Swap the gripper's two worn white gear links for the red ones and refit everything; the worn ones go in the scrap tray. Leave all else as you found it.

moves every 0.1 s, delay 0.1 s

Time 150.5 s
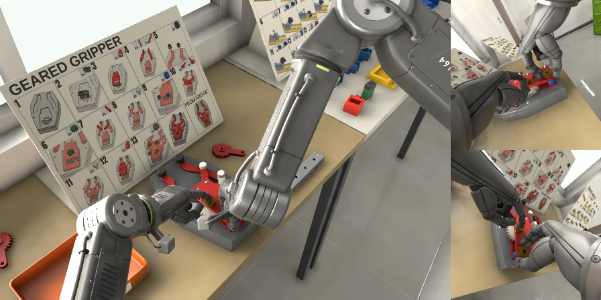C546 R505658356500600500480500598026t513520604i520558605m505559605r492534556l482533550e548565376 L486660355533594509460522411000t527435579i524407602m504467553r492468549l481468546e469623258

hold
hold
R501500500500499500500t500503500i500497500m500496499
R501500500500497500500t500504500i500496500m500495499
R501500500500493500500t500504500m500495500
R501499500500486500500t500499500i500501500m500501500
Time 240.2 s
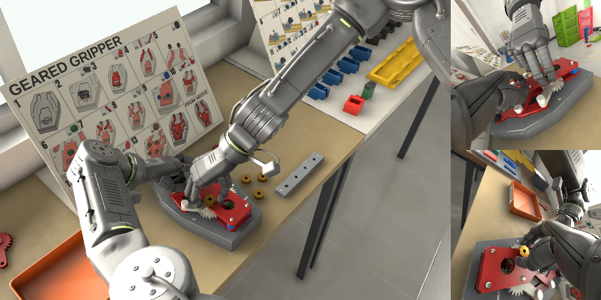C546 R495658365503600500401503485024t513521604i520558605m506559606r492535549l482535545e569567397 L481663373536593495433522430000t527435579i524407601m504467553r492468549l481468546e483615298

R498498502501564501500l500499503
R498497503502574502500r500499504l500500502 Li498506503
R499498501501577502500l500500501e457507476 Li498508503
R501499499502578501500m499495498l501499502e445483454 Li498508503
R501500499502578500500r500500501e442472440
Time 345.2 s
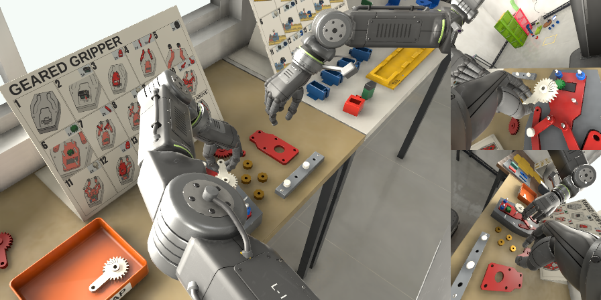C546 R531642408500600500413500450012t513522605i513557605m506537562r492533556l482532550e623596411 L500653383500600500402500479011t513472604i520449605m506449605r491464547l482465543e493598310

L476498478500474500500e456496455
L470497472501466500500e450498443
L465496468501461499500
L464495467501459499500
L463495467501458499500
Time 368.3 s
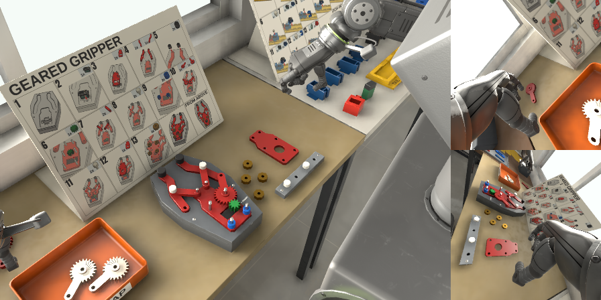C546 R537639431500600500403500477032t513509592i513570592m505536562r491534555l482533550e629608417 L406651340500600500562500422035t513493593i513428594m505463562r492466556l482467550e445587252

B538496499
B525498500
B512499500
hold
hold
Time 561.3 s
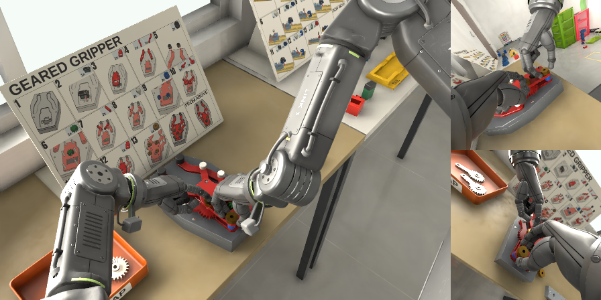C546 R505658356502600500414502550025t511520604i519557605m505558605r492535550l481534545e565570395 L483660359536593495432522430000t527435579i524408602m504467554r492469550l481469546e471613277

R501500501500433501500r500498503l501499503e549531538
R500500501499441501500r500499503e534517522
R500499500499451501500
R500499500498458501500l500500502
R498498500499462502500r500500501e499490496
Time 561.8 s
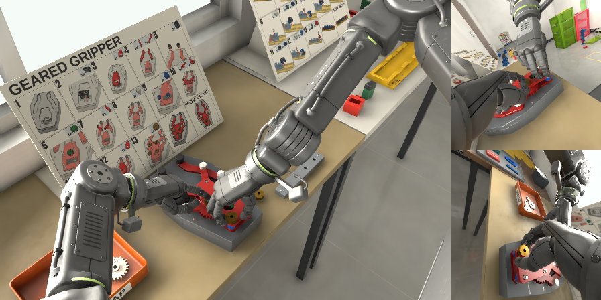C546 R506658356502600501405502470025t512520604i519558606m505558605r492533554l482533549e577574403 L483660359536593495432522430000t527435579i524408602m504467554r492469550l481469546e471613277

R497498501499463502500
R497498501499462502500r500501501
R500499500499459501500
R501500500499451500500
R501500499499443500500e483548502
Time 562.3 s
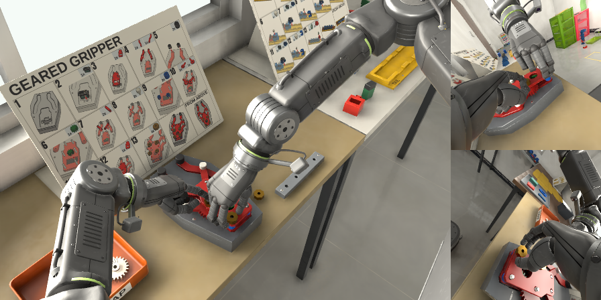C546 R505658357501600502439502421025t512520604i519558606m505559605r492534555l482533550e578586407 L483660359536593495432522430000t527435579i524408602m504467554r492469550l481469546e471613277

R501500499499436500500
R501500498499434500500e460528485 Li497512503
R500500498499450500500
R500500498499470500500
hold
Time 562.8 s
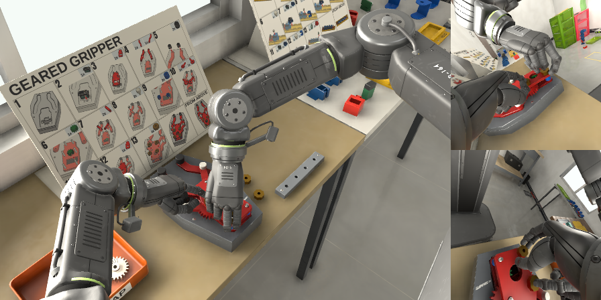C546 R505658356500600500507500400025t512520604i519558606m505559605r492534555l482533550e568597404 L483660359536593495432522430000t527435579i524408602m504467554r492469550l481469546e471614277

hold
hold
hold
R500500500500502500500t500505500i501495500m500495500
R500500500500504500500
R501500500500507500500t500502500i500498500m500498500
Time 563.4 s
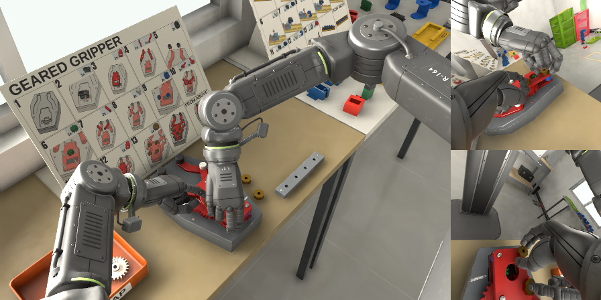C546 R505658356500600500512500401021t512522604i520556606m505556605r492534555l482533550e567598404 L483660359536593495432522430000t527435579i524408602m504467554r492469550l481469546e471614277

R501500499501513500500t501505499i499498499m500499499
R501500500501532500500t501511497i499495498m500496498r500500497l500500498e520489509
R500500500501551500500t502516495i499492497m500494497l501500498 Li497512503
R500499500500563500500l501500498
R500499499499565501500i499493498m499492497r500500498l501500498e524459503
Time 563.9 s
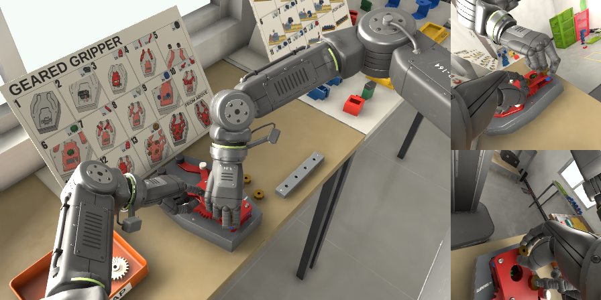C546 R505658357501600502465503406014t510527603i520552604m505554604r492534553l483533548e575593407 L484660359536593495432522430000t527435579i524408602m504467554r492469550l481469546e471614277

R500499498499560502500r500500498
R500498499499552502500r500500498l500500498e499438483
R501498498498544501500t504511497i498493498m500496499r500500498l500500498e494454483
R502499497498540500500t503512496r500500498
R503499497499546500500r500500498l500500498 Li497511503
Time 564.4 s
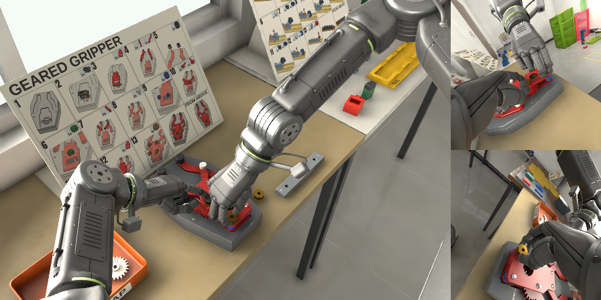C546 R505658357501600501412502453010t509529603i520552605m505551604r492534550l483533545e577574403 L483660359536593495432522430000t527435579i525408602m504467554r492469550l481469546e471613277

R501499498500558500500m500495498r500501498l500501498e494528507
R500499499501570502500t509510498
R498498499501576502500t510507499i499494499m500495499e461520488
R498499499501578502500t511506499i499495499r499501499l500501499e444492467
R499499498501578502500t508504500i499495499m500498500e434466445 Li496511503
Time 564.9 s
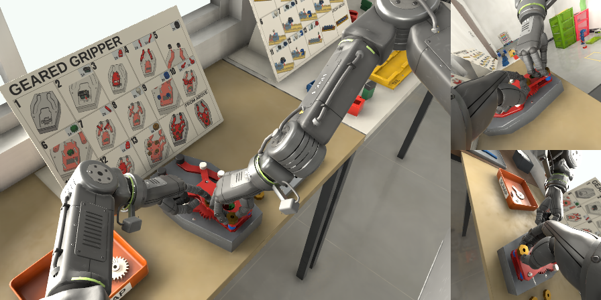C546 R505658357502600500405502530010t505530603i521553605m505551604r492535548l482534543e569581402 L483660359536593495432522430000t527435579i525408602m504467554r492469550l481469546e471613277

R500499498503564501500t506503500m500498500e443460443 Li497508503
R500498500503541501500t504503499i498497499m501498500r500500501l500500501
Rt504504499i498500500m501497499r500499502l500500502 Li498508503
Rt500502499r500499503l500499503
Rm500498499r500499503
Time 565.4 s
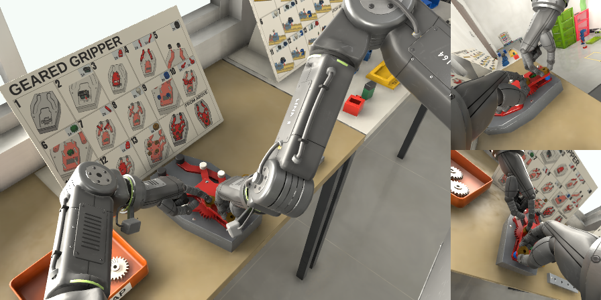C546 R505658356500600500443500582013t511526604i520551605m506553605r491535549l482534544e555571387 L483661358536593495432522430000t527435579i524407602m504467554r492469550l481469546e471614277

Rt501503500i500499500l500499502
Rt501503500r500500502l500500502 Li497508502
Rr500500502
Li497509502
R501500500500502500500l500500501e497496495
R501500500500505500500t501504499r500500501e495493491 Li497509503
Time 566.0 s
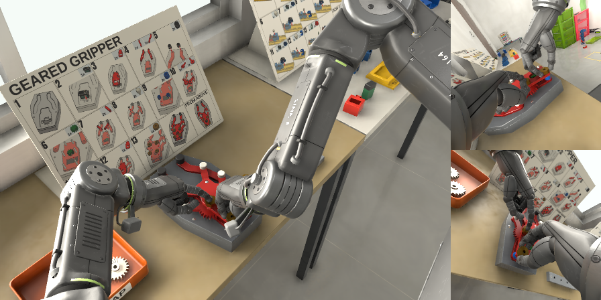C546 R505658356500600500444500583016t511524605i520552606m506555606r491534553l482534547e555571387 L483660358536593495432522430000t527435579i524407601m504467554r492469550l481469546e471613277

R501500500500510500500e492490486 Li497510503
R501500500500515500500e489492483
R501500500500526500500e484488473
R501500500500533500500t502503500m500497500l501500501e481485464 Li497509503
R501500499501528500500
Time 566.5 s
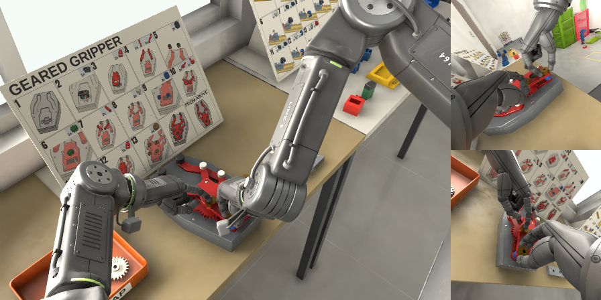C546 R505658356500600500462500592016t510525605i520552606m506554605r491534553l482533548e550566379 L483660358536593495432522430000t527435579i524407601m504467554r492469550l481469546e471613277

R501500499501517500500
R501500500m499498499
hold
hold
hold
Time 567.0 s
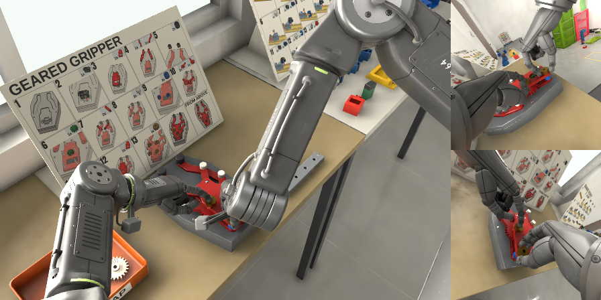C546 R505658356500600501481499598018t510523605i521553606m506555606r491534554l482533549e548565374 L483660358536593495432522430000t527435579i524407602m504467554r492469550l481469546e471614277

Rt501502500i500499500m500499500
Rt499500500i500499500m501500500 Li497510504
Rt500499500i500501500m500501500
Rt500498500i500502500m500502500
Rt500498500i500503500m500503500
Rt500497500i500503500m500503500
Rt501495499i499507499m500506499r500500501
Rt502497499i499507499l500500501
Ri499504500m500502500 Li497510503
Rt501501500i500499500m500499500r500499501
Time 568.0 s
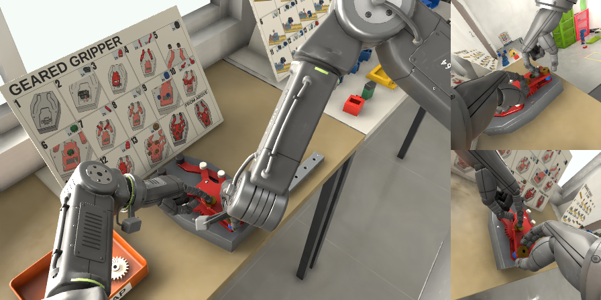C546 R505658356500600501481499598031t512518605i520561605m505561605r491534554l482533549e548565374 L483660358536593495432522430000t527435579i524407602m504467554r492469550l481469546e471614277

R501496500i500498500 Li497510502
R500491500l500499500
R502485505500497500500e510489504 Li497509502
R504482515500492500500e519484511 Li497510503
R508482529500485500500
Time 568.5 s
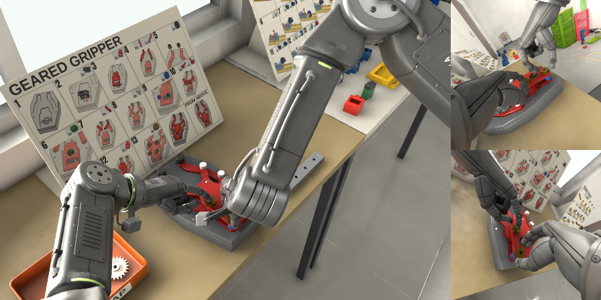C546 R506653359500600501476499597028t512519605i520560605m505560605r491533555l482532550e551562375 L483660358536593495432522430000t527435579i524407601m504467554r492469550l481469546e471614277

R512486545500480500500
R514491553500478500500
R514496552500479500500e551504545
R512501546500481500500e549517546
R511509540500482500500e545531546
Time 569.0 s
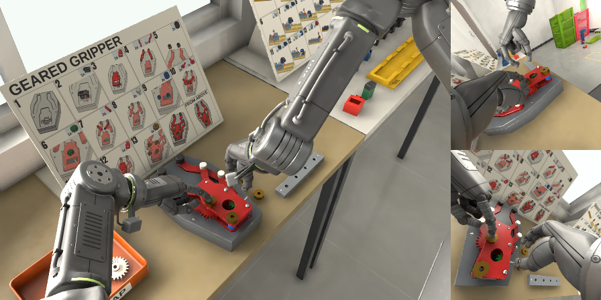C546 R510651376500600500452500588028t512519605i520560605m505560605r491533555l482532550e569560391 L483660358536593495432522430000t527435579i524407602m504467554r492469550l481469546e471613277

R510516536500483500500e542540543 Li497511503
R509522534500484500500e540544539
R508527531500484500500e538548534
R507532527500484500500e534550528
R506533520501485500500e526549521 Li496511504
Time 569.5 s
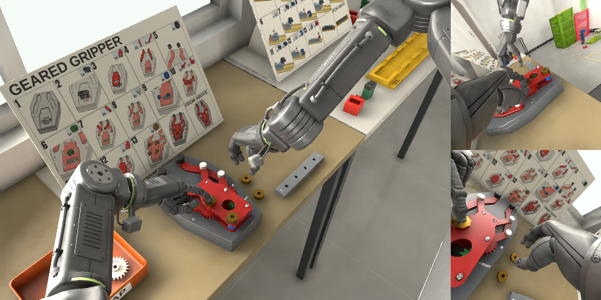C546 R513661391501600500431501572028t512519605i520560605m505560605r491533555l482532550e585577407 L483660359536593495432522430000t527435579i524408602m504467554r492469550l481469546e471613277

R504530512501489500500e519542515
R502523505e510531509
R501514501500497501500
Li497509503
hold
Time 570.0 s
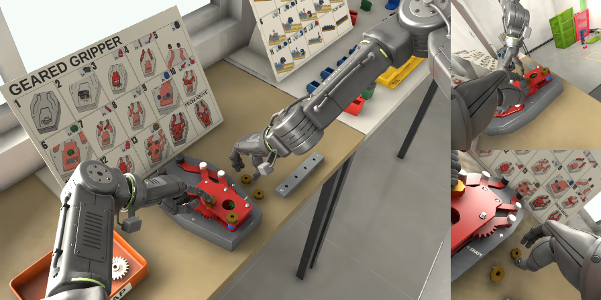C546 R514668393501600501426500567028t512519605i520560605m505560605r491533555l482532550e590589411 L483660359536593495432522430000t527435579i524408602m504467554r492469550l481469546e471614277

hold
Li497510503
hold
R500500499 Li497510502
R500505499
R499511499e496510501
R499515499e498517502
R499515499e499519502
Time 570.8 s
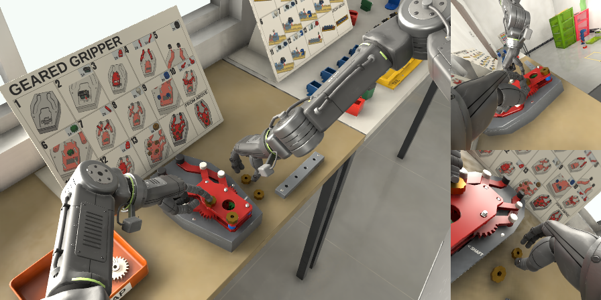C546 R514670393500600500426500567028t512519605i520560605m505560605r491533555l482532550e589591411 L483660359536593495432522430000t527435579i524408602m504467554r492469550l481469546e471613277

R500511499e501513502
hold
hold
Li496511503
hold
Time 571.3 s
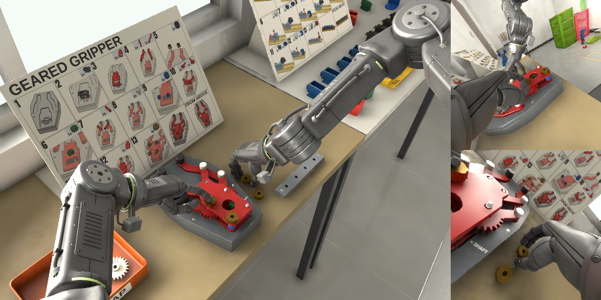C546 R513674393500600500426500567028t512519605i520560605m505560605r491533555l482532550e589595411 L483660359536593495432522430000t527435579i524408602m504467554r492469550l481469546e471614277

hold
Li497511504
Rt500505500i500496500m500496500
Rt500506500i500495500m500495500
Rt500506500i500495500
Rt500502499i500499500m500499500
Rt501507498i500497499m500497499r500500499 Li497510503
Rt501511497i499495499m500495499r500500497l501500498
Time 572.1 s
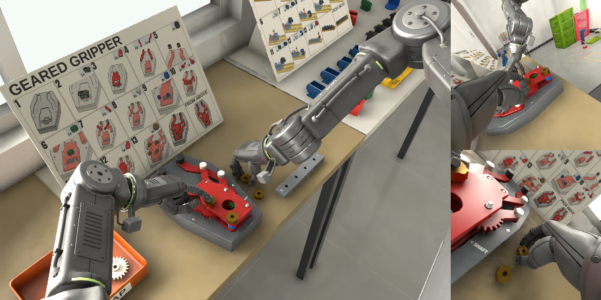C546 R513673393500600500426500567019t512524605i520555605m505556605r491533555l482532550e589595411 L483660359536593495432522430000t527435579i524408602m504467554r492469550l481469546e471614277

Rt501512497i499494498m500494498
Rl501500498
Ri499494498r500500498l501500498
Rr500500498
Rr500500498l500500498
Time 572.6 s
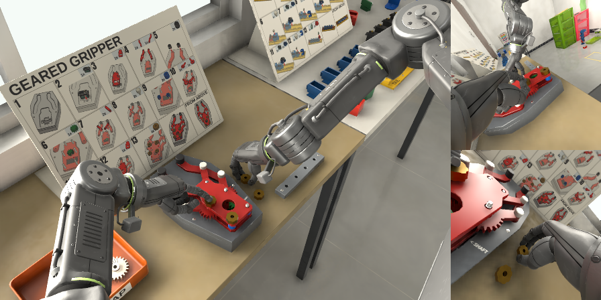C546 R513674393500600500426500567016t513526604i520554605m505554605r492533551l483532547e589595411 L483660359536593495432522430000t527435579i524408602m504467554r492469550l481469546e471614277

Li497510502
Rr500500498l500500498
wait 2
Li497511503
Rr500501499l500501499
hold
Li497512504
hold
Rr500501499l500501500
R500494500500499500500 Li497511503
R500487500500497500500
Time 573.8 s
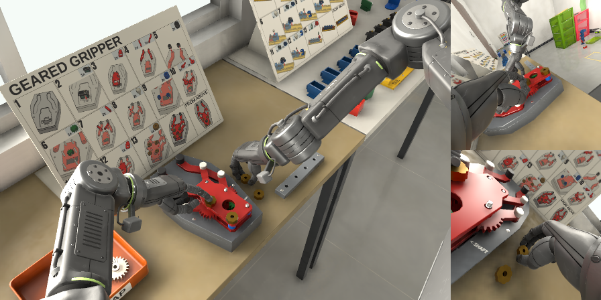C546 R513673393500600500425500567016t513526604i520554605m505554605r492535548l482534543e589595411 L483660359536593495432522430000t527435579i524408602m504467554r492469550l481469546e471614277

R500479499500487500500
R500473499500475500500e527493503
R500470497500465500500t500511497r499501499l500501499
R500469494500459500500
R500471490500458500500e525490500
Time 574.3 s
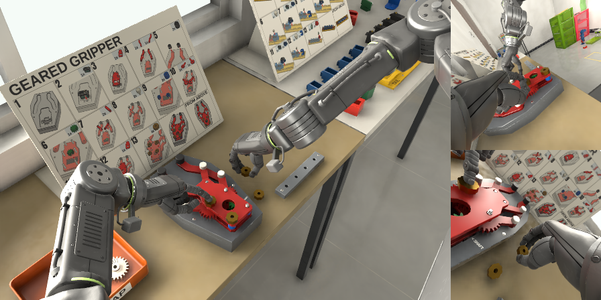C546 R513665393501600500410501544016t512526604i520554605m505555605r491535547l482535543e599591412 L483660359536593495432522430000t527435579i524408602m504467554r492469550l481469546e471613277

R499473485499458501500e518491499
R499476481499459501500 Li497510503
R498478478499460501500
R498480476499460501500
R498482474500460500500
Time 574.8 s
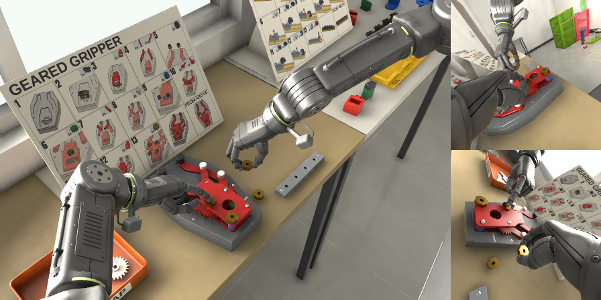C546 R513655386501600500401501488016t512526604i519554605m505555605r491536547l481535542e603587412 L483660359536593495432522430000t527435579i524408602m504467554r492469550l481469546e471614277

R498486473499461500500
R498489472499461500500
R498494470499460500500
R499498468499458500500
R499501467499457500500e470514499
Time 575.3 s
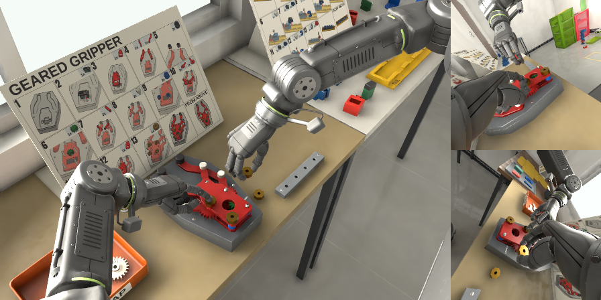C546 R513650376500600501421501438016t512526604i519554605m505555605r491536547l481535542e597589412 L483660359536593495432522430000t527435579i524408602m504467554r492469550l481469546e471614277

R499503467499457500500e466512497
R499507474499464500500
R499510482499472500500
R500509490500483500500
hold
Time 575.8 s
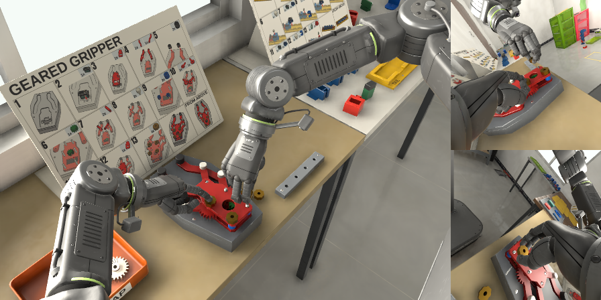C546 R512653365501600500463500407016t512526604i519554605m505555605r491536547l481535542e587594411 L483660359536593495432522430000t527435579i524408602m504467554r492469550l481469546e471613277

Rt502511497i500495499m499494498r500501500
hold
R500500500
hold
R500502500
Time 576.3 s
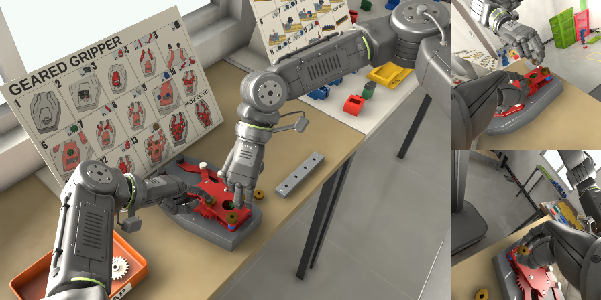C546 R512654365501600500466501406015t513526604i520554605m504554605r491536547l481535542e586594411 L483660359536593495432522430000t527435579i524408602m504467554r492469550l481469546e471613277

R501504500 Li496510503
R502507500499500501500
R502508500
R501507500
R501506500
